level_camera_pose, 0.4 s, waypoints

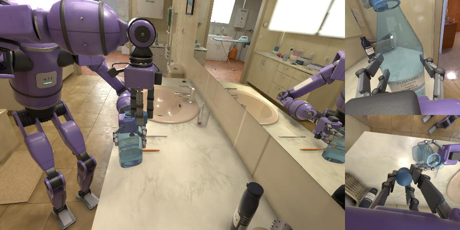R -76 297 512, 1 100 0, 0 0 100, 30. L -128 468 589, 27 0 -96, -96 0 -27, 97. Camera 1413, 5 49 87, 100 -9 0
R481574378501600500500500600030 L468617397527500404404500473097

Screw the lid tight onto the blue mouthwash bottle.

R469565396500600500488500599000 L468617397527500404404500473087
